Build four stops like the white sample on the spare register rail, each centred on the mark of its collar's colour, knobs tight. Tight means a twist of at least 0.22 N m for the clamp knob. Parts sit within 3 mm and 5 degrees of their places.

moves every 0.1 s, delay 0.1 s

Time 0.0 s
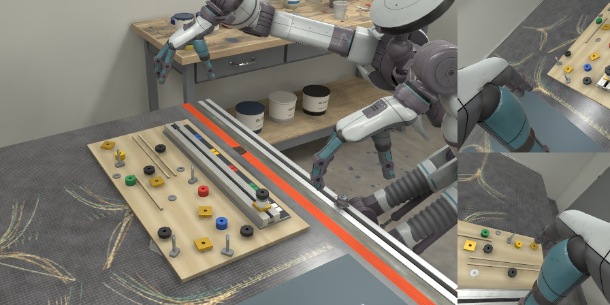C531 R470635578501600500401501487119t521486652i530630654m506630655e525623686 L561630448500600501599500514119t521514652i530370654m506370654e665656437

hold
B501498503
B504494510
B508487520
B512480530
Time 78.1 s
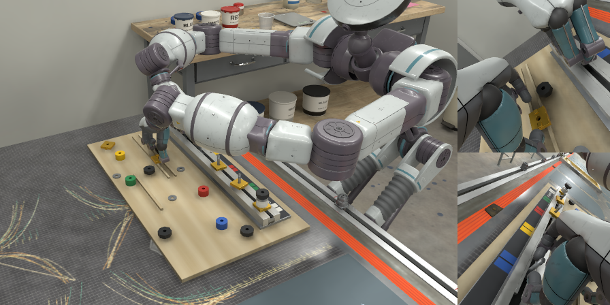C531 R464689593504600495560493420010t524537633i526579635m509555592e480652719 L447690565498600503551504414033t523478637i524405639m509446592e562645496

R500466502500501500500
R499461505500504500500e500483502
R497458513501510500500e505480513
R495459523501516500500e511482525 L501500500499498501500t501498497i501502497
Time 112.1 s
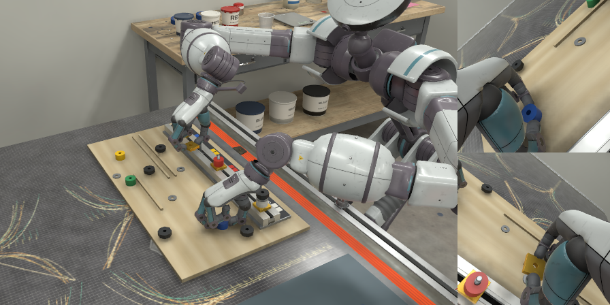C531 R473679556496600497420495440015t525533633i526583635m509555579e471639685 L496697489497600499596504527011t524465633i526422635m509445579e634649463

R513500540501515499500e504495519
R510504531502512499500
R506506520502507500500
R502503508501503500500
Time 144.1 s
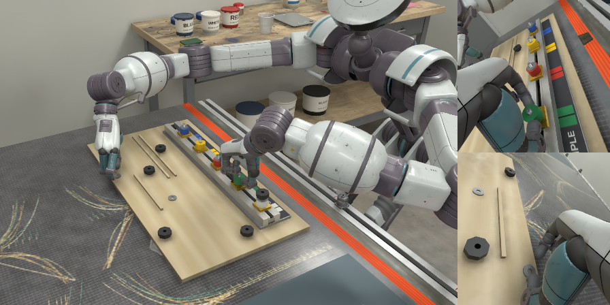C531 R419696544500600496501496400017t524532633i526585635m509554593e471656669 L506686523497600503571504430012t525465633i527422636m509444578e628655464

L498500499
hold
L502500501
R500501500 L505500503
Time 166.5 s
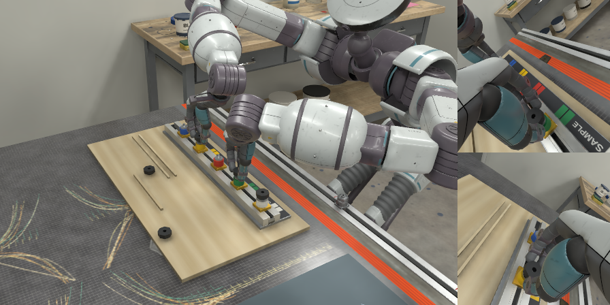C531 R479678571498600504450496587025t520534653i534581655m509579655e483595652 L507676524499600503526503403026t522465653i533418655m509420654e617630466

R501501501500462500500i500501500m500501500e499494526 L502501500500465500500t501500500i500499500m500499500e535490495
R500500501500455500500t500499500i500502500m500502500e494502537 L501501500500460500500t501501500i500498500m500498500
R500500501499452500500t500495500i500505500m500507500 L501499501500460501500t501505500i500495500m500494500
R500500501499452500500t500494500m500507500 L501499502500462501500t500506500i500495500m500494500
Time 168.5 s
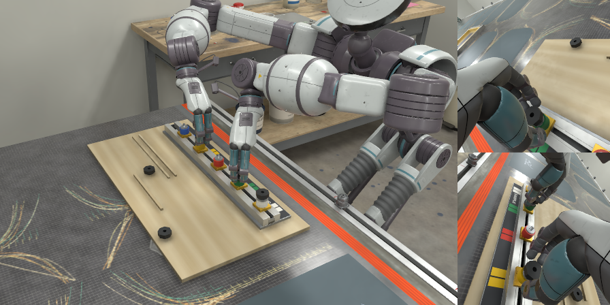C531 R479678571500600497533498406038t521529653i534587655m509588654e478625709 L508677525499600498497502600038t521471653i533413655m509413654e596607479

R499500499500460499500t500506500i500494500m500495500 L499499499499456498500t500494500i500506500m500504500e470473531
R500500498501464499500i500494500m500495500 L499499498499462498500i500506500m500504500e476476528
R500500498501473499500t500504500i500494500m500495500 L499499498499472499500t500495500i500500499m500504500e484482521
R500499499501483499500t500504500i500494500m500495500 L500498500499483500500t500501500i500498500m500504500
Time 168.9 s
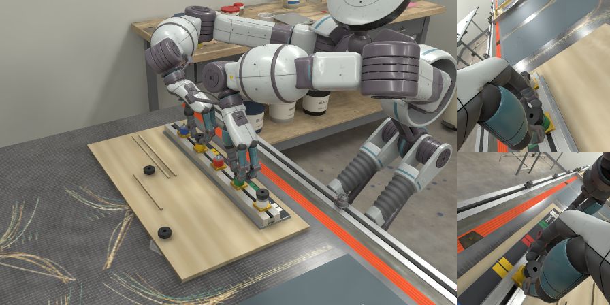C531 R479678571502600497576497435027t522534653i534581655m509583655e474631697 L507677524502600497443503582028t521466653i534419655m509417654e584595492

R501499500501492499500t500502499i499498499m500499499 L501498501499492500500t500499500i500501500m501500500
Rt500508497i499496498m500497498 Lt501493498i500505499m500502499
Rt501515495i499493497m500495497 Lt501485496i499509498m500505498
Rt501517496i499491498m500493498 Lt501484496i499508498m499507497
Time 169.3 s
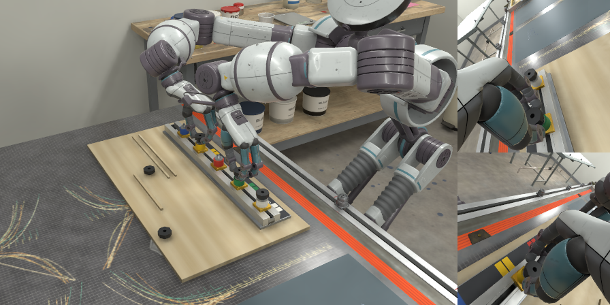C531 R479678571504600498583496444024t522535653i534579654m509581654e473632692 L507676525502600497435504576026t521465653i534419654m509418654e582592495

Rm500493498 Lt501489497i499506499m500505498
hold
R501498500 L501498499
hold
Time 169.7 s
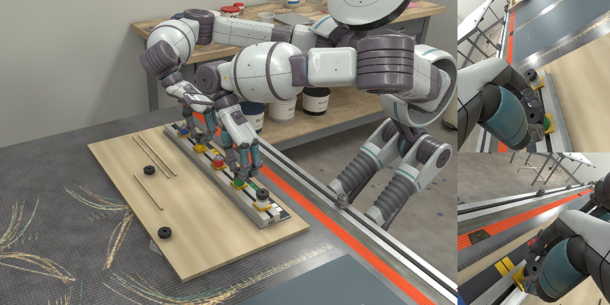C531 R479678571504600498582496444023t522536653i534579655m509580654e472632692 L507677524502600497435504576025t521464653i534420655m509418654e582592495

R501498500
Lt502487497i499507498m499506498
Lt502485497
R501498500500501500500 L501498500500501500500t502484496i499508498m499507498
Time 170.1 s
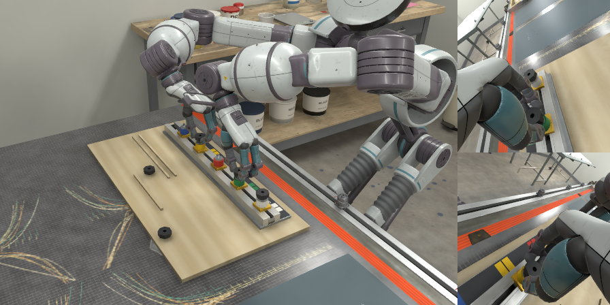C531 R479678571504600499582496444023t522536653i534579655m509580654e472632692 L507676524502600497435504576025t521464653i534420655m509419654e582592494

R501498500500510500500 L501498501500510500500m500507497
R501498501500522500500 L501498501500522500500t502486496
R501498502500534500500e509490534 L501498501500535500500t502484495e519494491
R501498502500542501500 L502499502500545500500
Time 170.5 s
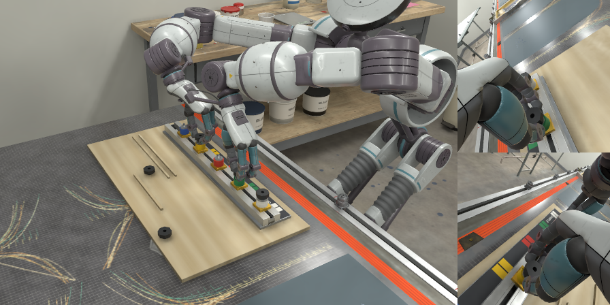C531 R479678571503600499569497427023t521536653i534579655m509581654e473632696 L507676524502600497452504588024t522464653i534420655m509419654e584592493

R501498502499543501500e513481536 L502498502500549500500e536495481
R501498501498540501500 L502498501500549501500e541512471
R500498501498537500500 L501499501500549501500e544533462
R501498501499535500500 L501499501501548501500e548548458
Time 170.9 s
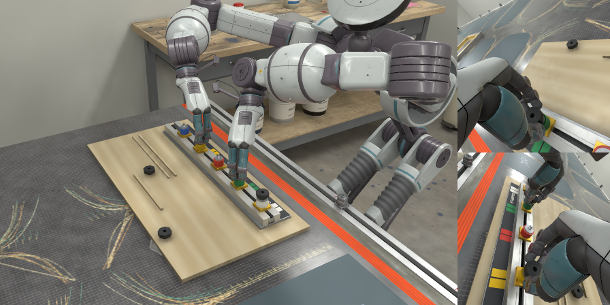C531 R479678571501600498516498401023t521536653i534579655m509581654e478624709 L508677525500600496520504598024t522464653i534420655m509419654e597592486

R501498501499534501500 L502499500501548501500e552547463
R501498501500534501500e501498502 L502498500501547501500
R501498501500534501500e495514495 L502498500501546501500
R499499501500537501500e492515487 L501499500502545501500
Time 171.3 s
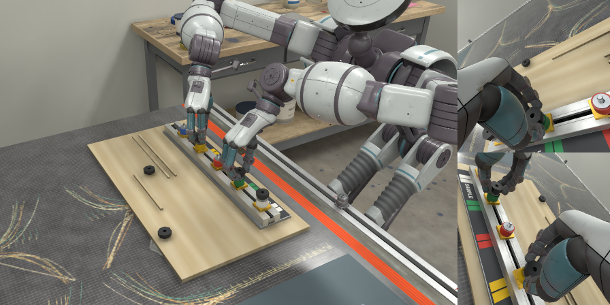C531 R480678571500600498468498405023t521536653i534579655m509581654e480618713 L508677524498600496577504564024t522464653i534420655m509419654e616609471

R500498500500540501500 L501498500502545501500
R501498499500544501500 L501498499502543501500
R501498499501546502500e492480456 L501498499502539501500
R500498499501548501500 L501498500502537501500
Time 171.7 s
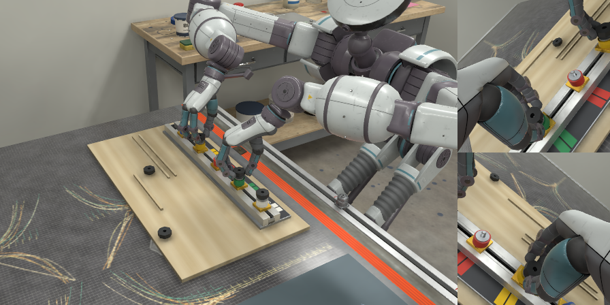C531 R480678571499600498420498440023t521536653i534579655m509581654e477621705 L508677524497600498600503506024t522463653i534420655m509419654e633617466

R500498499502549501500e494479440 L500498500502536501500
R500498499502550501500 L500498499502535500500t500485496i499509497
R501498499502550501500e501478437 L500498500502535500500e491513499
R500499499502549501500e510461441 L499498500501536500500
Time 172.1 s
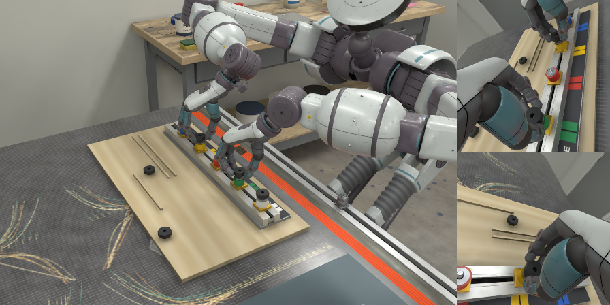C531 R479678571498600499400498506023t521536653i534579655m509581654e475614683 L508677524497600500590503456024t521464653i534420655m509419654e637624464

R500498499503548501500e515457444 L500498500501538500500
R500498499503547501500e518461448 L500498500501540500500
R500498499502545500500e519466455 L499498500500541499500
R500498500502541500500e518471464 L499498500500539499500
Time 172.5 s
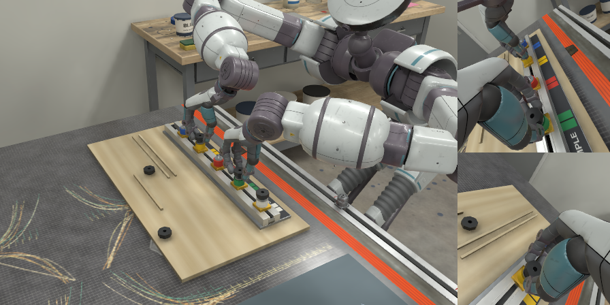C531 R479678571498600502426497567023t521536653i534579655m509581654e480599662 L508677524497600503552504415024t521464653i534421654m509419654e629630464

R500498501501531500500t502509497i499495498m500495498 L499498501500530499500t501490498i499505499m500504499
R500498500501512500500t500502500i500499500m500499500 L499498501500511499500t500498500i500501500m500501500
R500498501501492500500t500499500i500501500m500501500 L500498501499492499500t500501500i500499500m500499500
R502498501501476500500e501494511 L501498501499476499500
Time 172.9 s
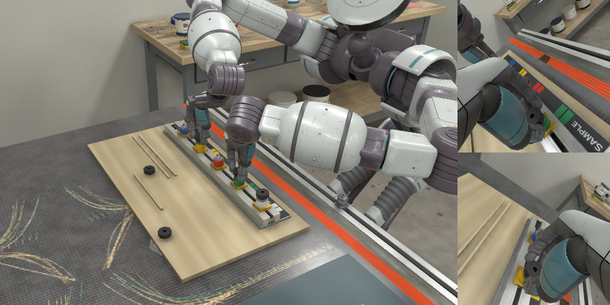C531 R479678571499600503451496587025t520535653i535579655m509581655e484593652 L507677524499600504524504403026t521465653i534420655m509418654e617633466

R502499501500466500500i500501500m500501500 L502498501500467500500i500499500m500499500
R501499500499457500500t500499500i500501500m500501500e499494532 L502499501500462500500t500501500i500499500m500499500e535486496
R501500501499452500500t500496500i500504500m500504500 L502500500500460500500t500504500i500496500m500496500
R501500502499450500500t500494500i499507500m500506500e490516552 L501500501500461501500i500496500m500495500
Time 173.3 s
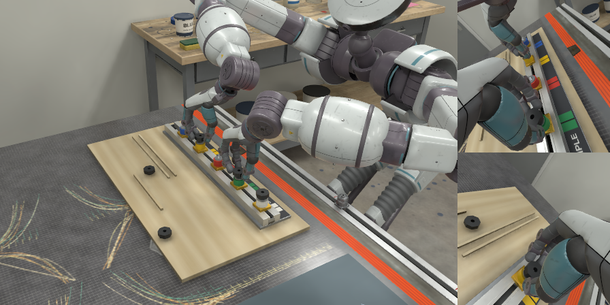C531 R479678570498600503414496551028t521533653i535581655m509583655e484591660 L508676524499600502567502425029t521466653i535418655m509416654e628629464

R501500502499450500500m500504500e484536559 L501500501500463501500i500496500m500498500
R499501502499451500500t501499500i499502500m500501500e486541563 L500500501500464501500
R498501502499452500500 L500501501499465501500t501501500i499499500
R499500502498453500500e500526561 L501501502499465501500e498503501
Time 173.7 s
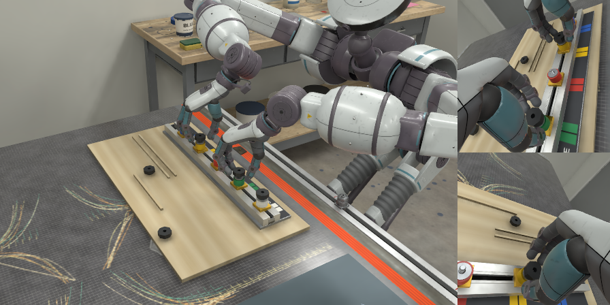C531 R479678571497600502402497482038t521529653i534587655m509588655e479601682 L508676524497600501595503470036t520470653i534414655m509413654e637622465

R500500502498453499500 L501500501499463501500e488518498
R500500501499454499500 L500501500499461500500
R499501501499457499500e505521540 L499501500499458500500
R498501501498460498500 L498500501499456500500
